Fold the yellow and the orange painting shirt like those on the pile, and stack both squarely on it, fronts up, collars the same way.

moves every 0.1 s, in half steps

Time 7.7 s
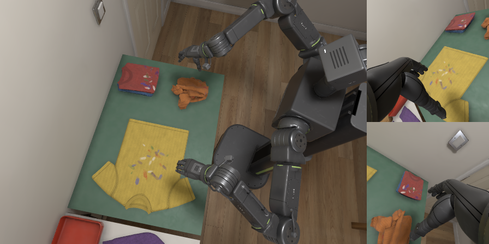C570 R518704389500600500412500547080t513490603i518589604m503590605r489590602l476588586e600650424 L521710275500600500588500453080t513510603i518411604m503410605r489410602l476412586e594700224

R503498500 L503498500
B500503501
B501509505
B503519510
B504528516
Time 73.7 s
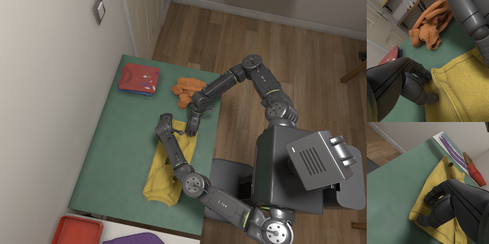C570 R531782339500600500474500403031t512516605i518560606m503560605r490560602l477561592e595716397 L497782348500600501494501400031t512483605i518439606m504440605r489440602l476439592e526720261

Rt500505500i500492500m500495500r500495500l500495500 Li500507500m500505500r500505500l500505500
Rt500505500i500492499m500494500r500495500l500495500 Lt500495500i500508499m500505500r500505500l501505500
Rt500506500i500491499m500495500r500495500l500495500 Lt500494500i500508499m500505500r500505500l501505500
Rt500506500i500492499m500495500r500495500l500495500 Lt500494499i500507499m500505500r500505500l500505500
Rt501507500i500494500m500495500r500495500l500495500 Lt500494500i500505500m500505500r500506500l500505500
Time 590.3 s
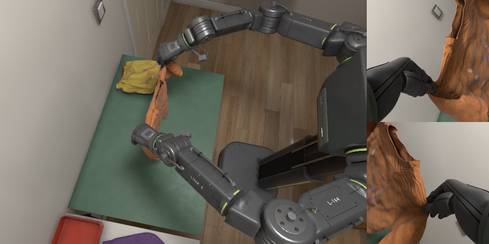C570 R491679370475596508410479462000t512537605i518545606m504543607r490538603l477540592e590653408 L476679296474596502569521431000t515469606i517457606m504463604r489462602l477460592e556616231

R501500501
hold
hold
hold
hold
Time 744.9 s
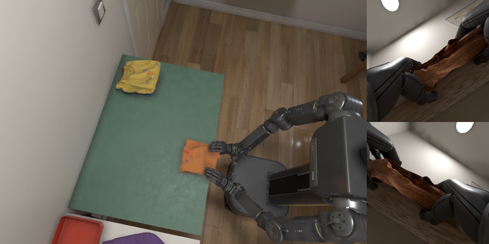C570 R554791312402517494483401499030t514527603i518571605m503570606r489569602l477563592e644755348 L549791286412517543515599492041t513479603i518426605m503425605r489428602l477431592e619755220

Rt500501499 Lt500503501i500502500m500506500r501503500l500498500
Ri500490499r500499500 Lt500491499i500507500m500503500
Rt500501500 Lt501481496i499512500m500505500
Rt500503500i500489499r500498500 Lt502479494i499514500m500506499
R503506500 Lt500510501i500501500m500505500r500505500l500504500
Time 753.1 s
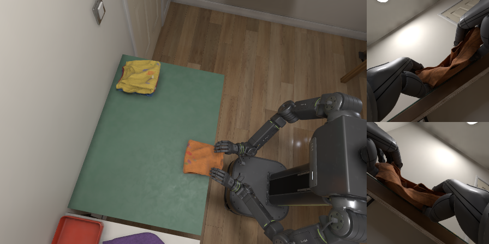C570 R561784311404529494471404498005t514538600i518555605m504556604r489562602l476556592e655755358 L555784285414529542526596487005t514457599i518440605m503438605r489437601l477437592e626754206

R501490501 L501490499499500496500i500508498m500504499l500503500
R503490500 L503490500t501493497r500502500
R501492499500498497500t501509496i500490497m500495499r500498500l501498500 Lt500492496i499509498r500503500l500502500
R501496499r500498500 Lm500504499
R500498500500500500500t501510496r500498500
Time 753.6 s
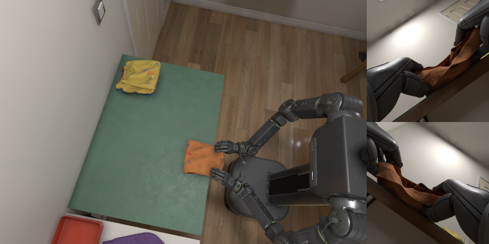C570 R561783311405531493469405498004t514538600i518555605m504554605r489559602l477553592e656754360 L556783285415531542528595487004t514457600i517440605m503439604r489440602l476440592e627753205

Rr500498500l500499500 Lr500502500
Rm500495498r500498500 Li500510498r500503500
Ri499489497r500498500
Rt501510496r500498500
Rr500498500 Lt501491496r500503499l500501500
Rt501511495r500498500l500499500
Rm500494498r500498500
Rr500498500 Lm501504499
Rr500498499
Rr500498499 Li500511497
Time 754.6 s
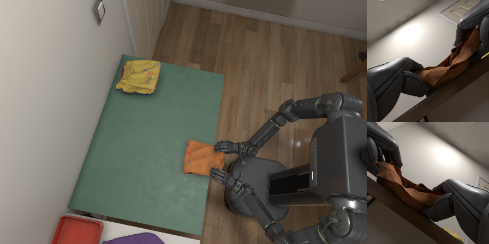C570 R561783311405531494469405498003t514538601i517555605m503554605r489552601l477551592e656754360 L555783285415531542528595487004t515457600i517440605m504440604r489444601l476441592e626753205

Ri500488496
hold
R503496500 L500496500499500499500
R500492500500500497500 L500494500
R500486500500500494500 L500488500497500497500
R497482500500500494500 L497484500497500494500
R496476501500500492500 L494478500496500493500
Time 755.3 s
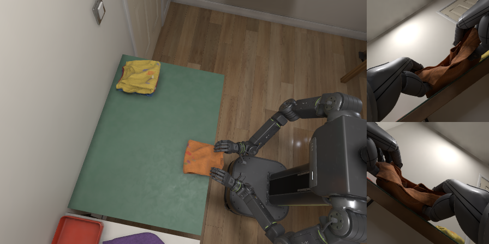C570 R560781311406533494467406498003t514538601i517555605m503554605r489552601l477551592e657754361 L555782285415533542530594485004t515457600i517441605m504440604r489444601l476441592e627753204

R494472500502500490500 L496476501496500490500
R493468501500500489500 L494474503496500490500
R493466501500500489500t501512495 L493472501495500488500l501501500e513498488
R491464502501500486500 L492470500493500487500
R490462501501500486500 L490464501493500487500
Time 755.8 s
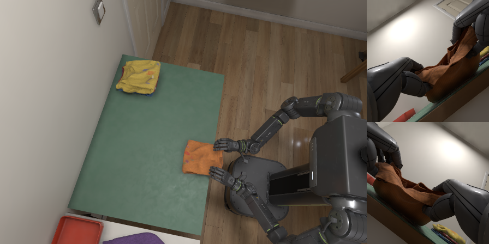C570 R558776311409541494459409497003t514538601i517555605m503554605r489552601l477551592e659753363 L553777285418541540537591482004t515457600i517441605m504440604r489444601l477442592e629752200

R487458501501500483500m500494498l500499500 L489460502492500486500
R484454504501500480500 L486454502491500481500t500490495
R481450503502500476500 L483450502490500480500
R480446505501500475500 L481446503488500478500
R480442505501500475500 L480442505490500477500
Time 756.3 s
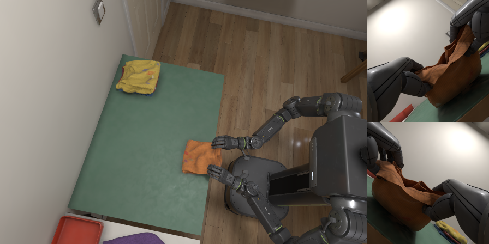C570 R555767312417555495445417497003t514538601i517555605m503553605r489552601l477550592e661753364 L550768285425555536550583476004t515457600i517441605m504440604r489444601l477442592e631752199

R479440503501498475500 L478438506488500475500
R479440503503498473500 L478438506488500475500
R477442502503498473500i500488496 L480440505488502475500
R479442503503500473500 L480442505488502475500
R479442503503500473500 L480442505488502475500
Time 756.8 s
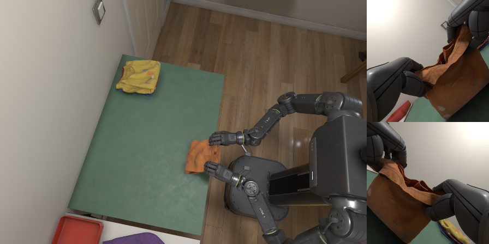C570 R550755313429570495430429496004t514537602i518554605m503553605r489552601l477550592e651749369 L545756286436570531563571470004t515458601i517441605m504440604r489444601l477442592e620748197

R476440503503500473500 L478440506487500477500
R474438505501500472500t501513494 L476438506487500477500e415460508
R474436505501498472500 L476436506488500475500
R476434503503498473500 L477434505488502475500
R482434501502498476500 L483434505490502477500
